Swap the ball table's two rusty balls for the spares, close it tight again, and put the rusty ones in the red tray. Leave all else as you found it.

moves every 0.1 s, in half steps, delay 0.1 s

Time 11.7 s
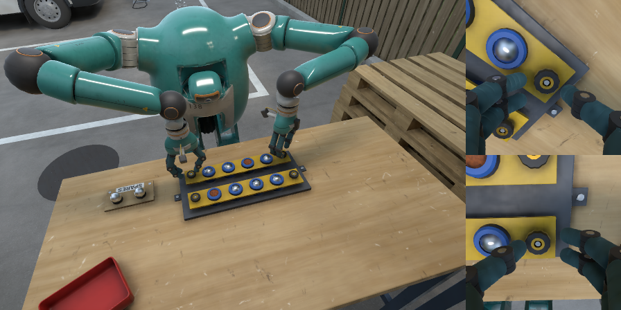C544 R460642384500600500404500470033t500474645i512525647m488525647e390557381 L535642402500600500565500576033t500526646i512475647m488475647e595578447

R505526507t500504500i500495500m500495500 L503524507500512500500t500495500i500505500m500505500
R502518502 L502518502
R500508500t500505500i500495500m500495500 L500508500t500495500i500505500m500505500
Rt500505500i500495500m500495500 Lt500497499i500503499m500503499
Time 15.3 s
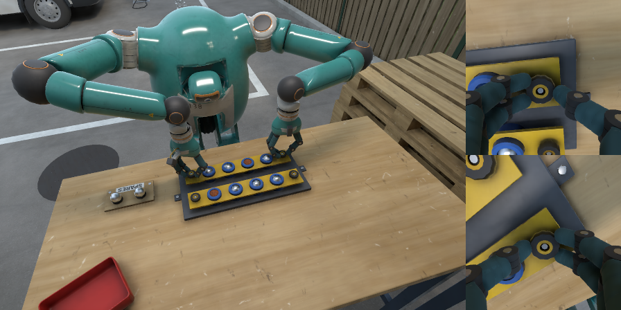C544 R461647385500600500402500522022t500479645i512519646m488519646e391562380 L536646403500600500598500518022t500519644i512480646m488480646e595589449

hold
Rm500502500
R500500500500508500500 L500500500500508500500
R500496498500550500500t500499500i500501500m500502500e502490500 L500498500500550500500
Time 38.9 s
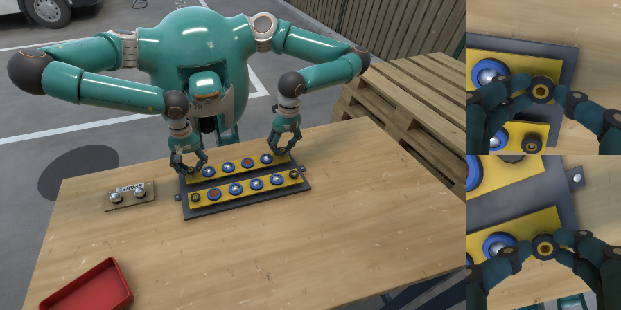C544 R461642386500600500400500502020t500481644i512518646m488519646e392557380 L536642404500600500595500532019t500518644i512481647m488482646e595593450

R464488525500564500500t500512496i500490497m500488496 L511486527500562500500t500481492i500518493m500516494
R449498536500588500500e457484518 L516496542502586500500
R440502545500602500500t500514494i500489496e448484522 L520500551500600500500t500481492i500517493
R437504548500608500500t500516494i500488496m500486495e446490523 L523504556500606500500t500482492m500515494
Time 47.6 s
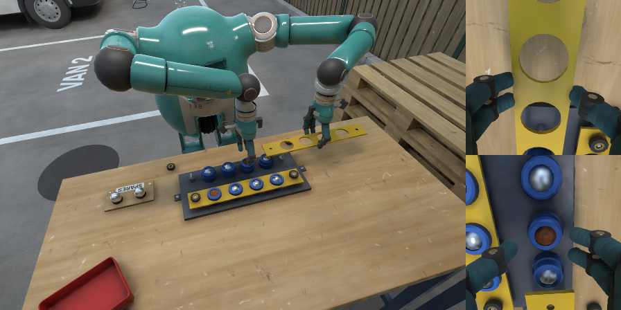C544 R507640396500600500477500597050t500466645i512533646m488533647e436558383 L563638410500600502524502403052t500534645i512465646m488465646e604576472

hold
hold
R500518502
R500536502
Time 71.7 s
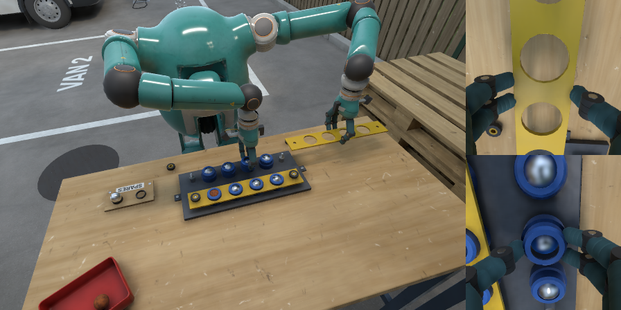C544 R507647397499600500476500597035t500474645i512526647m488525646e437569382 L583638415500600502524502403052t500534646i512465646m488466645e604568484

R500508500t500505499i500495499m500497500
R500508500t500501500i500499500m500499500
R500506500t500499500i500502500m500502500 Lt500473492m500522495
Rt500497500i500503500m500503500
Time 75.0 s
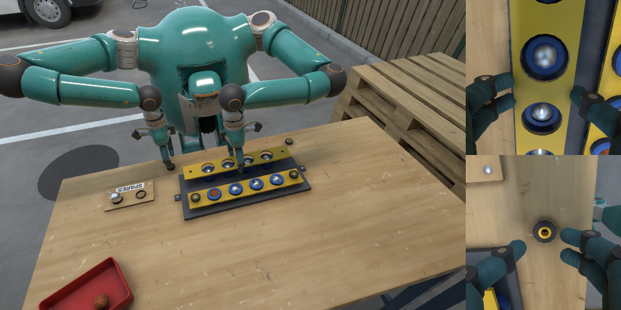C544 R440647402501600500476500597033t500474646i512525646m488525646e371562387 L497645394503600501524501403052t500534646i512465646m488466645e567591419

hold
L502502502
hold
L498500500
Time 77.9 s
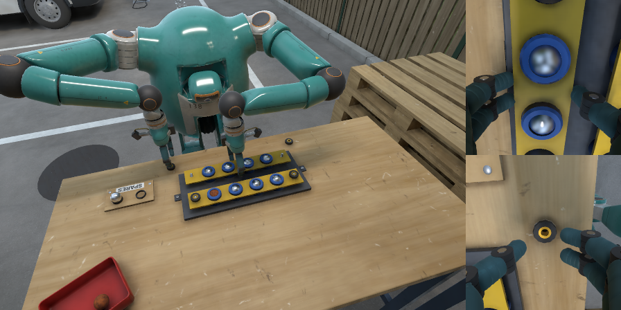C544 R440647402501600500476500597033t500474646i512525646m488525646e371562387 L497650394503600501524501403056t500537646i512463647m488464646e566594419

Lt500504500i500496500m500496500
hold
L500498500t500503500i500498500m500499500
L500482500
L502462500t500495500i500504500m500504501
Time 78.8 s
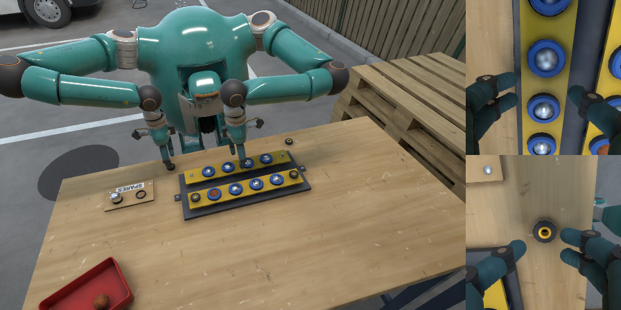C544 R440647402501600500476500597033t500474646i512525646m488525646e371562387 L499641395502600501524500403046t500532646i512468647m488469647e569589420

L585500561500500502500t500497500i500504500m500504500
L594502569t500490497i500508498m500508498
L597502572t500481494i500516496m500516496
L596502569t500502501i500500501m500499501
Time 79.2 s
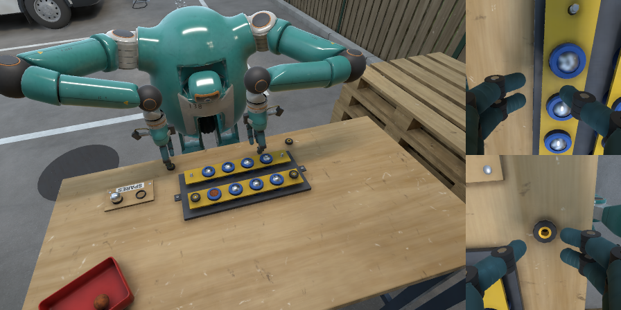C544 R440647402501600500476500597033t500474646i512525646m488525646e371562387 L517640407501600500524500403032t500524645i512475646m488476646e586587435

L594502569500500500500i500495502m500495502
L592504566500500502500
L578510557
L558518543
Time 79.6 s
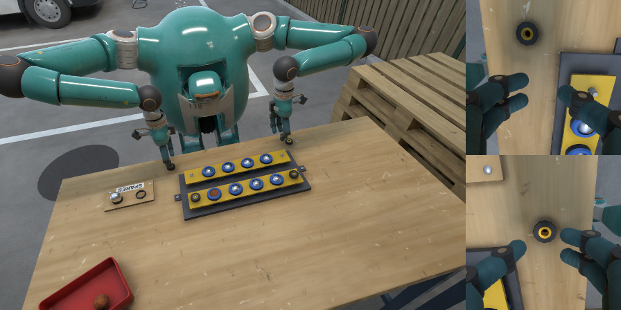C544 R440647402501600500476500597033t500474646i512525646m488525646e371562387 L538640422500600500524499403031t500524645i512476647m488476647e601579462

L534530523
L516536510
L505524503
hold
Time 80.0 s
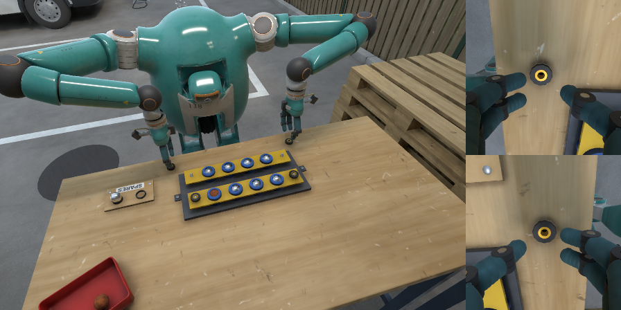C544 R440647403501600500476500597033t500474646i512525646m488525646e371562387 L546646428500600500524500403034t500526646i512475647m488475647e604576475

L500500500
hold
R500504500 L500504500
R500516500 L500516500e499502496
R498530500 L500530500
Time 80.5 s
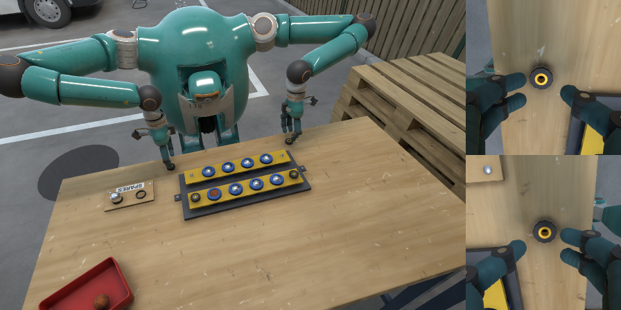C544 R440648402501600500476500597033t500474646i512525646m488525646e371562387 L546647428500600500524500403034t500526646i512475647m488475647e604576475

R498536500 L500536500
R500536500t500505500i500497501m500497501 L500536500t500496500i500505500m500505500
R500524500t500506500i500496501m500496501 L500522500t500495500i500506500
R500510500t500506499i500495500m500496500 L500510500t500495500m500506500
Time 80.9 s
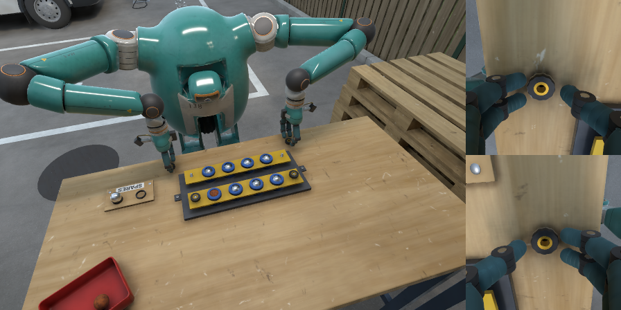C544 R440655402500600500476500597032t500475646i512524646m488524646e372567386 L547655428500600500524500403033t500525646i512476647m488476647e604580474

Rt500504500i500495500m500495500 Lt500499500i500501500m500501500
Rt500509497i500493498m500493498 Lt500491497i500507498m500508498
Rt500516494i500488496m500488496 Lt500481492i500515494m500515494
Rt500516493i500488495 Lt500475488i500520492m500520492
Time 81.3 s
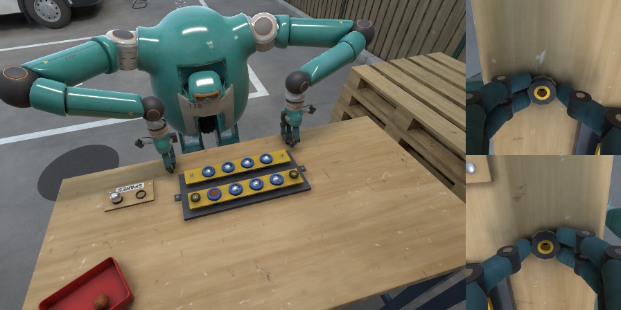C544 R440656402501600500476500597023t500480646i512520647m488520647e372568386 L547656428501600500524500403024t500521645i512480647m488480647e604581474

R500496500t500513495i500489496m500490497 L500496500t500479490i500517493m500517493
R500480500t500512496i500490497m500491497 L500480500t500480491
R500462500 L500462500i500517494m500517494
R505442497 L498444498t500479491m500518493
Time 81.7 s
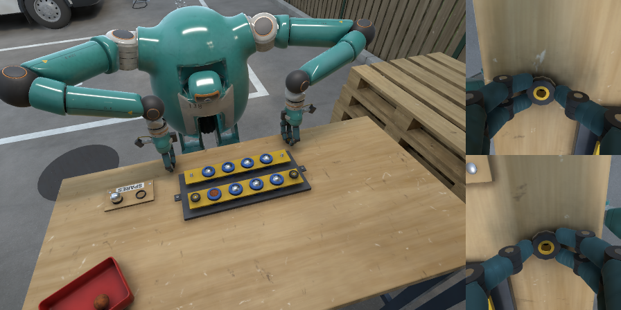C544 R440654403501600500476500597020t500482645i512520646m488519646e372567386 L546654428500600500524500403020t500518644i512482646m488482646e604580474

R510430492500494502500t500511496 L496432491502494500500
R522444484500466502500i500491497m500492497 L492446480502468500500
R534468474500436500500 L490468471500438500500
R546486465502414500500t500510497m500492498e541492482 L484486460500418500500
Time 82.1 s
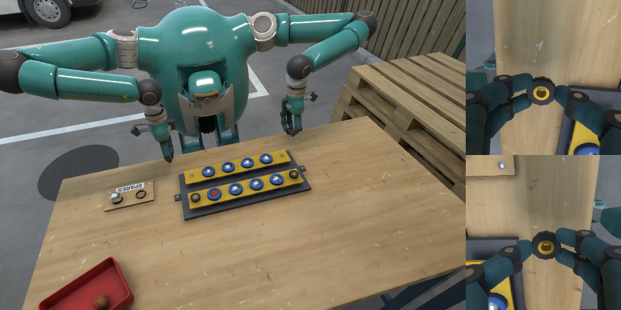C544 R442641401500600500466500594021t500482645i512520647m488519646e372559387 L545641426500600500533500406020t500518644i512482646m488482646e604574472

R554494458502404500500t500511496e549496480 L481494453500406500500t500480492m500517494e489518447
R558498455500400500500t500513495i500489497m500490497e552504478 L480498449500400500500e485518446
R557498455500400500500t500514494e551508480 L479498446498400500500
R547502463500412500500i500488496m500489496e540510484 L478500448498400500500
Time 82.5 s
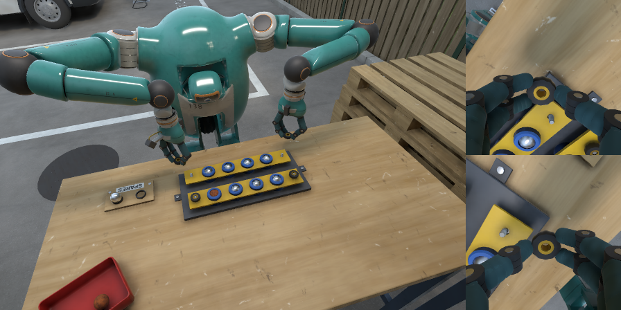C544 R453639392500600500414500551021t500482645i512520646m488519646e382558383 L541639417500600500585500447020t500519644i512482646m488482646e601578462

R536506473500430498500t500513495e531510488 L478500450498402500500t500481492i500515494m500516494
R522514484498458498500 L482500457498414500500t500482493i500515495m500515495
R510524492t500511496i500490497m500491497 L486506468500432500500i500514495
R503516496t500509497i500492497m500493498 L492514480500460500500t500483493
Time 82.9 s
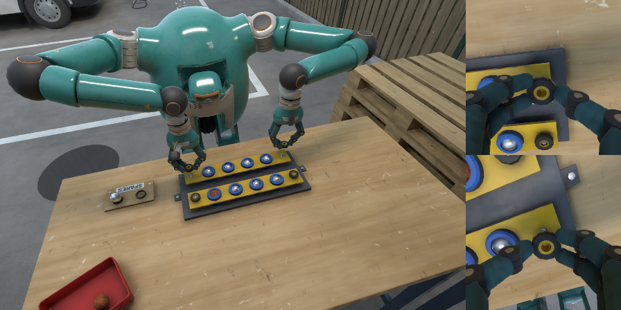C544 R461641386500600500400500503020t500482645i512520647m488519646e389561380 L537639406500600500599500515020t500519645i512482646m488482646e597583451

R500506500500500500500 L496522491498484500500m500514495
L498516498t500484493i500513495
Ri500492498 L500506500500500502500t500484494
R500500500 Lm500513495
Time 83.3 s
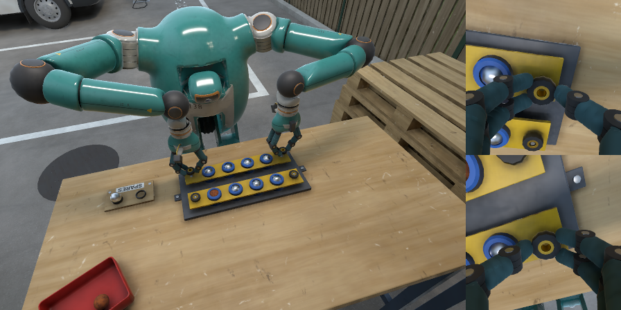C544 R462643386500600500400500501021t500482645i512520646m488519646e390562380 L536643403500600500594500533020t500519645i512482646m488482646e596585449

L500500500500500500500
hold
hold
R500502500 L500504502
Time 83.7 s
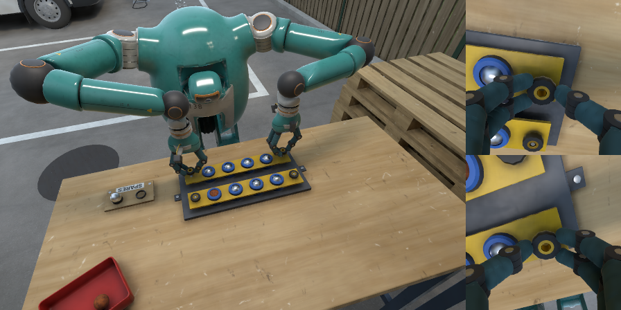C544 R462643386500600500400500501021t500482645i512520647m488519646e390562380 L536643403500600500594500533020t500519645i512482646m488482646e596585449

R502506500 L500508502
R502506500 Lt500485494i500512496
R502504498 L500504500
R500502500
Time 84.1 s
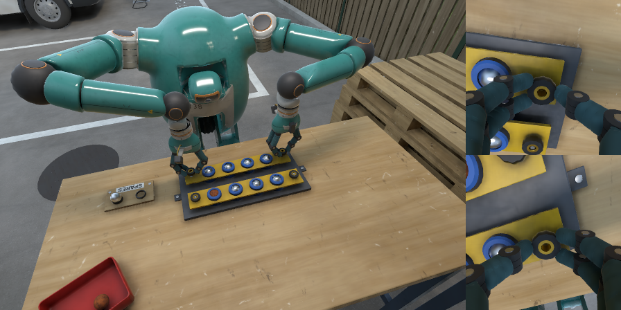C544 R462644386500600500400500501021t500482645i512520647m488519646e390563380 L536644404500600500594500533020t500519645i512482646m488482646e596586449

R498502502 L500502502
R498502502 L498502500
R498502500
hold
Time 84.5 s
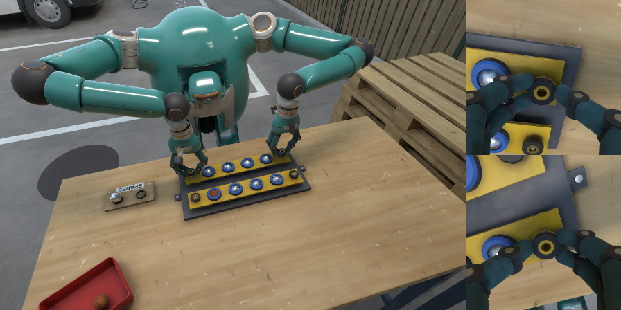C544 R462645386500600500400500501021t500482645i512520647m488519646e390563380 L535644404500600500594500533020t500519645i512482646m488482646e596586449

R500502498 L500500498
L500504498
R500504500 L500506500
R500506500 L500506502
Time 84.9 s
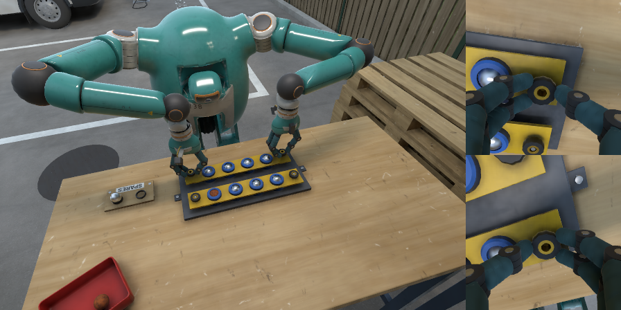C544 R462645385500600500400500501021t500482645i512520647m488519646e390563380 L535645403500600500594500533020t500519645i512482646m488482646e596587449

R500506502 L500504502
R500504500
hold
Rt500508497m500493498 L500502500
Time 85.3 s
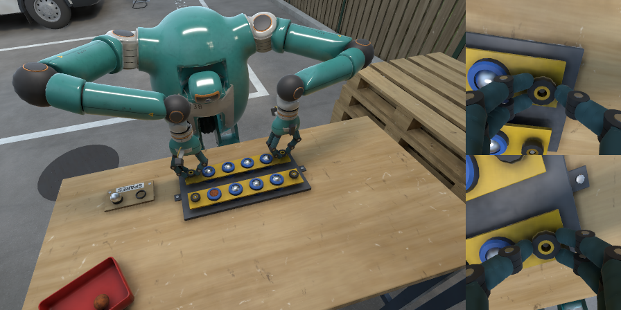C544 R462646385500600500400500501021t500481645i512520647m488519646e391564379 L535646403500600500594500533020t500519645i512482646m488482646e596587449

hold
R500500500500508500500 L500502500502508500500
R500500500500548500500i500493498 L500502500502550500500
R498502498500594500500 L500502500500594498500
R498502498500616500500e500498502 L500502500500616500500e500488498
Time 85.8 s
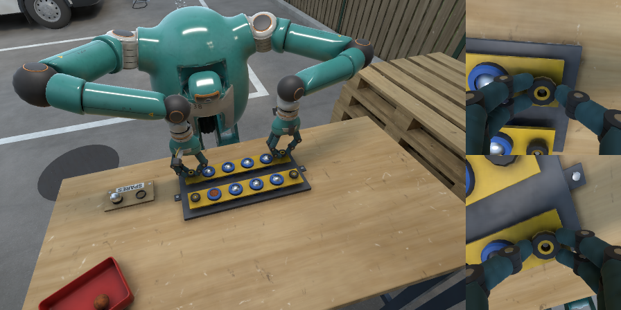C544 R462646385500600500401500516021t500481645i512520647m488519646e391564379 L536646403500600500598500518020t500519645i512482646m488482646e596587449

R498500498500620500500 L500502502500620500500
R498500500498620500500t500511496i500492497m500492497 L500502502500622500500t500483494
R498502500498620500500e500498500 L500502502500622500500
R498500500500620500500 L500502502500620500500
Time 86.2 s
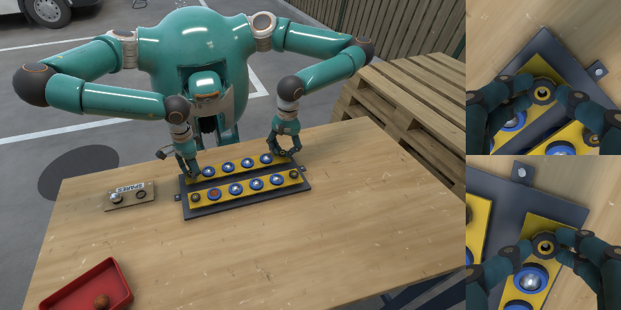C544 R462646385500600500450500586021t500481645i512519647m488519646e390564380 L535646403500600500577500436020t500520645i512483646m488482646e596585449

R496500501500620500500t500512495i500491497m500491497 L500502502500620500500
R498500502500620500500t500515495i500489497m500490497e500498502 L500502502500622498500
R498500502500622500500t500512495i500491497m500491497 L502502502500622498500t500484493i500511496m500511496
R497500504500622500500t500514495i500489497m500490497 L502502502500622500500
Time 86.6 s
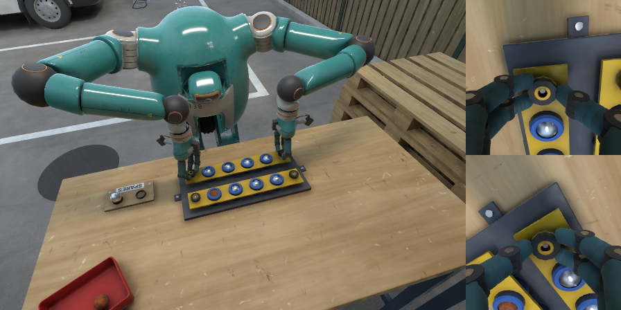C544 R461646385500600500536500593020t500481645i512519646m488519646e390564380 L535646403500600500498500400020t500520645i512483646m488483646e596584449

R497500504500620500500t500512495i500491497m500491497e498498500 L502502502502620500500
R499500504500620500500t500513495i500490497m500490497 L502502500500620500500e500490498
R499500504498620500500t500515495i500489497m500489497 L502502500500622500500t500482493i500512496m500512496
R501500504498620500500t500515494i500488496m500489496 L502500502500620500500t500481492i500513495m500513495
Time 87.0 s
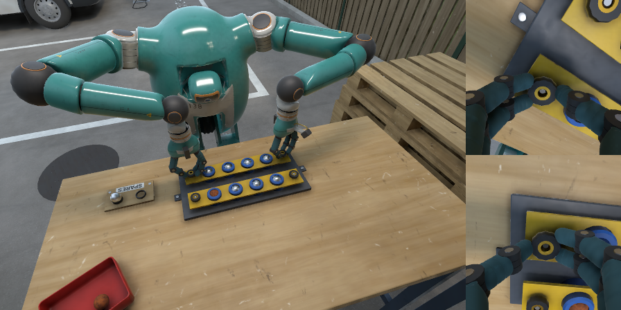C544 R461646385500600500595500530020t500481645i512519646m488519646e390563380 L535646403499600500421500439020t500520645i512483646m488482646e596583448

R501500504500620500500e504498499 L502502500500620500500
R501500504500620500500t500514495i500489497 L502502500500620500500
R504500503500620500500 L502500500500620500500
R504500503500620500500t500513495m500490497e504498501 L502500500500620500500e500490500
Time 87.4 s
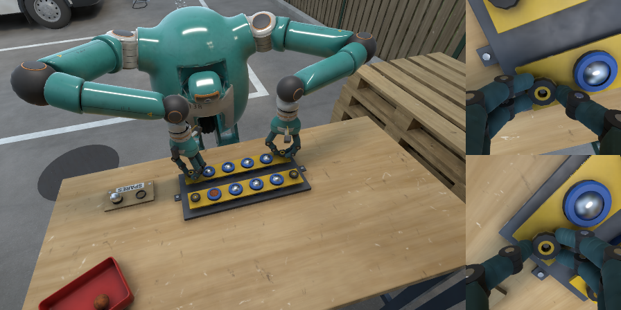C544 R461646386500600500583500444020t500482645i512519646m488519646e390563380 L535646403499600500403499524020t500520645i512483646m488483646e596582448

R504500503500620500500 L502502500500620500500
R504502501498620500500t500512495i500490496 L502502500500620500500
R504502501498620500500t500511496i500490497e502498498 L502502500500620500500
R502500498500620500500m500491497 L500502500500622500500
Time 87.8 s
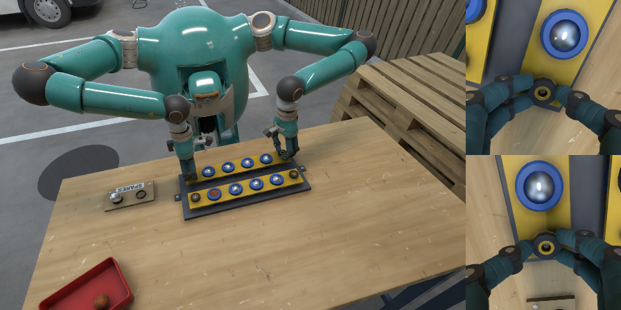C544 R461646386500600500508500400020t500482645i512519647m488519646e391563380 L535646403500600500458500591020t500520645i512483646m488483646e595581448

R502500498500620500500t500508497i500493498m500493498 L500502500500620500500t500485495i500510497m500510497
R502502498498620500500t500503499i500497499m500498499e502498500 L500502500500620500500t500495498i500504499m500504499e500490500
R502502498498612500500t500499500i500501500m500501500 L500502500500612500500t500501500i500499500m500499500
R500500498500572500500t500498500i500502500m500502500 L500502500500572500500t500502500i500498500m500498500
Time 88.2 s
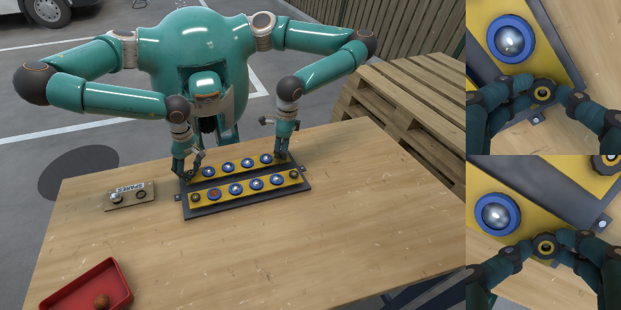C544 R462646386500600500427500431021t500481645i512520647m488520646e391563379 L535646403500600500545500589021t500520645i512483646m488482646e596579448

Rt500497500i500503500m500503500 Lt500503500i500497500m500497500
R500500500t500497500i500503500m500503500
Rm500502500 Lt500502500i500498500m500498500
R500500500500492500500t500497500 L500498502500492500500t500501500i500498500m500498500
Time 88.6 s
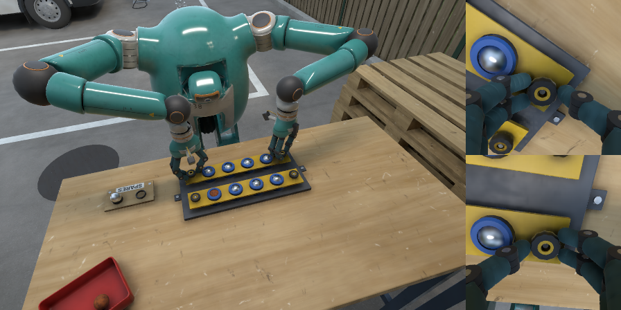C544 R462647386500600500410500457027t500478645i512523647m488523646e391563379 L535646403500600500571500571027t500523645i512480646m488479646e595579448

R500496500500450500500 L502494502500450500500t500501500i500498500m500498500
R500492502500406500500e498492502 L502492502500406500500i500498500m500498500
R498492502500384500500e496490501 L500492502500386500500
R498492502500380500500e496496501 L498494500500380500500i500499500
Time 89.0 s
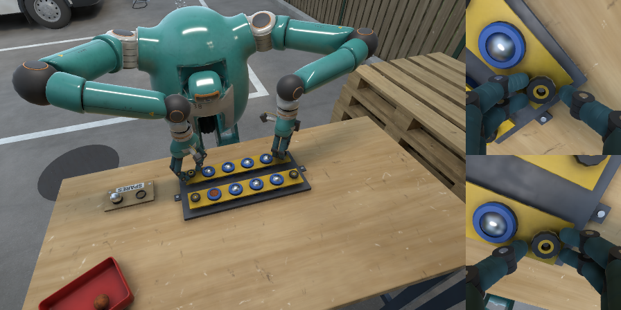C544 R462646386500600500430500428031t500475645i512524647m488523646e391562380 L535645404500600500541500591030t500524645i512477646m488477646e596579448

R498496502502380500500e496500501 L498496498500380500500
R498498500502380500500m500501500 L498498498500380500500
R496502497502380500500 L498502500500380500500
R496502497500380500500e496502499 L498502500498380500500t500501500
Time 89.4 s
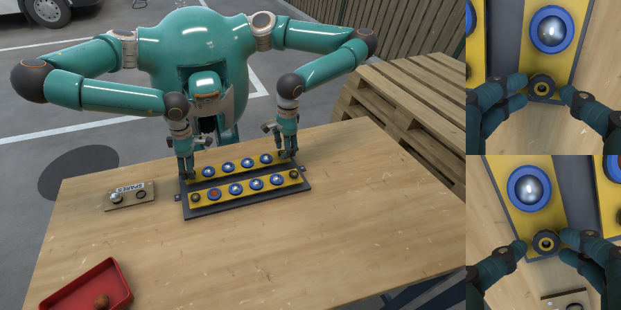C544 R461644386500600500513500401031t500475645i512524647m488523647e390562380 L535644404500600500455500589031t500524645i512477646m488477646e596579448

R498500498500380500500 L498500498498380500500e500498500
R500500500502380500500 L500500498500380500500
R500498498502380500500 L500498498500380500500
R498502498502380500500 L500502500500380500500
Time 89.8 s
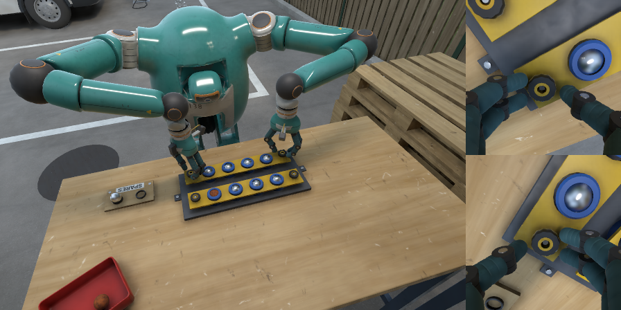C544 R461644386500600500585500448032t500475645i512524647m488524647e390562380 L535644403500600499402500521032t500525645i512477646m488477646e595580448

R498500498500380500500e500500500 L501500496500380500500
R500500498500380500500 L500500498500380500500
R502500498500380500500 L500500498500380500500
R502500498500380500500e502500498 L500500498500380500500e500500500
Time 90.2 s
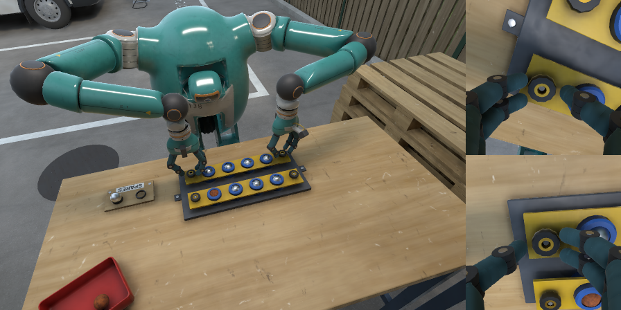C544 R461645385500600500594500534032t500475645i512524647m488524647e389563380 L535644403500600500423500436032t500525645i512477646m488477646e595582448

R500500498500380500500 L502500498500380500500
R502500498502380500500 L502500500500380500500
R502500500502380500500e504500499 L502500500500380500500
R502502500500380500500 L502502500500380498500
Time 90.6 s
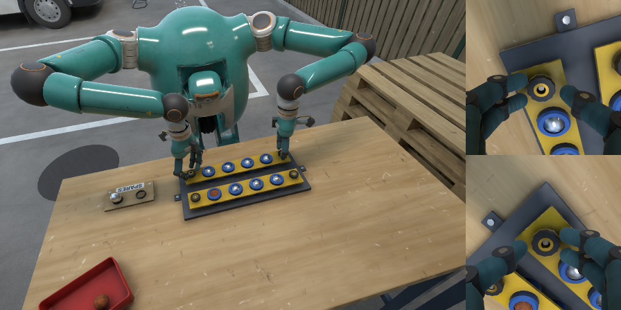C544 R461645385500600500532500595032t500475645i512524647m488524647e389564380 L535644403500600500502500400032t500525645i512477646m488477646e595582448

R502504500500380500500 L502504500500380498500
R502506500500380500500t500504500i500495500m500496500e504504499 L502506500500382500500t500497500i500504500m500503500e502502502
R502508500500390500500t500505500m500495500 L502508502500390500500t500496500m500504500
R502508502500406500500t500505500i500495500m500495500 L502506502500406500500i500504500
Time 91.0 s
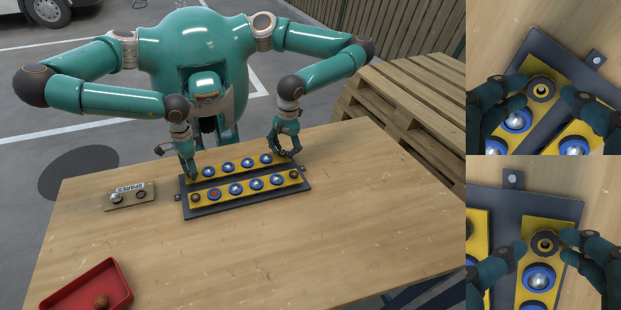C544 R461645385500600500446500584031t500476645i512523647m488524647e390564379 L536645403500600500579500438031t500525645i512477646m488477646e596584448

R502504502500442500500t500501500i500499500m500499500 L500504500498444500500t500496500i500499500m500499500
Rt500511496i500491497m500492497 L500502500498480500500i500502499m500502499
Rt500521490i500483493m500485494 L500502500500496500500t500487495i500511496m500511496
R500500500500500500500t500524488i500480492m500482493 Lt500478489i500519493m500519493
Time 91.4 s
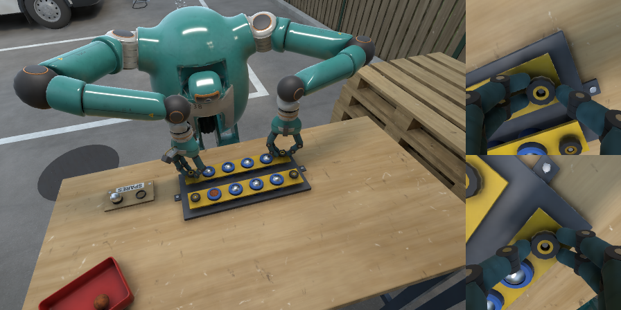C544 R462646385500600500415500552023t500480645i512520647m488520646e390565379 L536646403500600500598500479025t500520645i512479646m488479646e596585449

R500500500t500521490i500482493m500485494 L500500500
R500500500500508500500t500522490i500481493m500483494 L500498500500510500500t500478490i500519494m500518494
R498500500500550500500i500480493 L500498500500550500500i500519493
R498500498500594500500e500494502 L500500498500594500500t500478490m500518494
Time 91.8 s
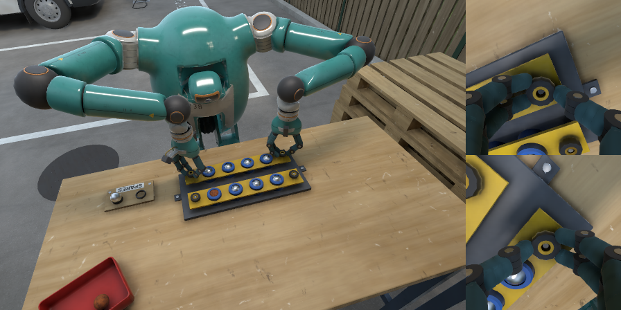C544 R462647385500600500416500554019t500482644i512519646m488518646e390565379 L536646403500600500597500477020t500518644i512481646m488481645e596585449

R498500498500614500500 L498500498500614500500
R498500500498618500500 L498500498500618500500
R498500500498620500500t500521491i500482493m500484494 L498500500500618500500
R498500500500620500500e498496500 L498500500500618500500t500479490i500518493e499490496
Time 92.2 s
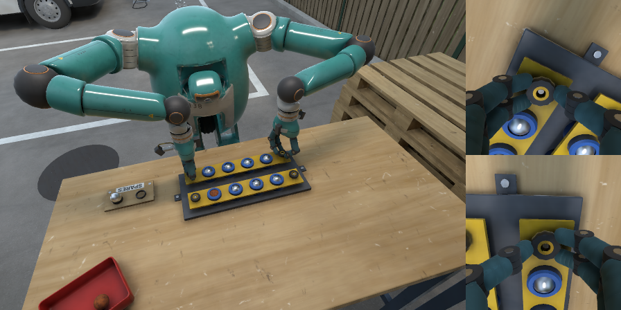C544 R461647385500600500478500598019t500482644i512518646m488518646e390565379 L536646403500600500553500415019t500518644i512482646m488481646e595584448

R498500502500618500500t500520491m500485495 L498500500500618500500
R498500502498618500500i500483494 L498500502500618500500
R498500502498618500500e498498502 L498500502498620500500
R497500504500620500500t500519492m500486495 L498500502500620500500
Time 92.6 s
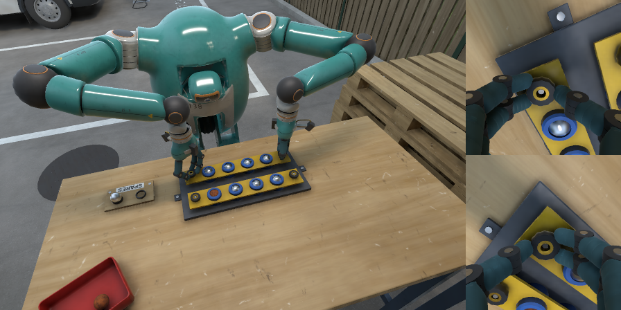C544 R461647385500600500562500579020t500482644i512518646m488518646e390565379 L535646403500600500469500405020t500518644i512482646m488482646e595583448

R499500504500620500500i500484494 L500500502500618500500
R499500504500618500500e500498500 L499500504500618500500
R499500504498618500500 L499500504500620500500t500477490i500519493m500519493
R501500504498620500500 L501500504500618500500
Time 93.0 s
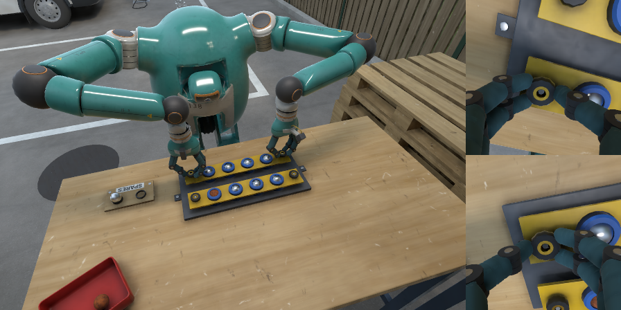C544 R461647385500600500600500502020t500482645i512518646m488518646e389565380 L535646403500600500406500465019t500518644i512482646m488482646e595582448

R501500504500620500500e502498498 L502500502500618502500e502488502
R502500502500620500500 L502500502500620500500
R502500502500618500500 L502500502500620500500t500478490i500518493m500517493
R504500503500618500500e502498500 L502500502502618500500
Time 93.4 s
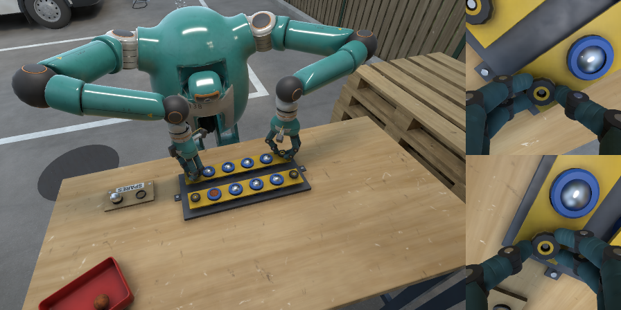C544 R461647386500600500564500423020t500482645i512518646m488518646e390565379 L535646403500600500414500550019t500518644i512482646m488482646e595580448

R504500503500620500500 L504500503502618500500
R504500501500620500500t500518492m500487495 L504500503500618500500t500479491i500517494m500516494
R504500501498618500500 L504500503500620500500
R502500500498618500500t500514495i500488496m500490497e502496498 L504500501500620500500t500485494i500513496m500512496
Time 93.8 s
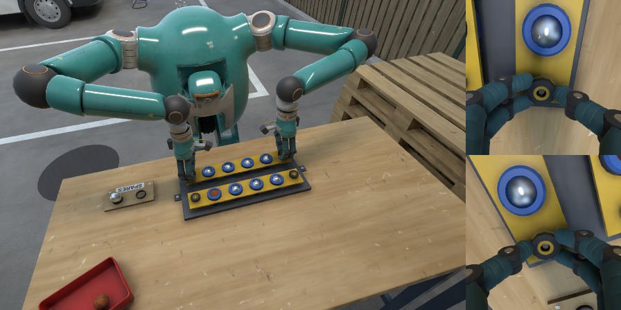C544 R461647386500600500481500402020t500482645i512518646m488518646e390565380 L535647404500600500484500599020t500518644i512482646m488482646e596579448

R502500498500620500500t500505499i500496499m500496499 L502500500502618500500t500495499i500505499m500504499
R502500498500612500500t500499500i500501500m500501500 L502500500502610500500t500501500i500499500m500499500e500490498
R502500498500570500500t500498500i500502500m500502500 L502500500500570500500t500502500i500498500m500498500
Rt500497500i500503500m500503500 L502500500500526500500t500503500i500497500m500498500
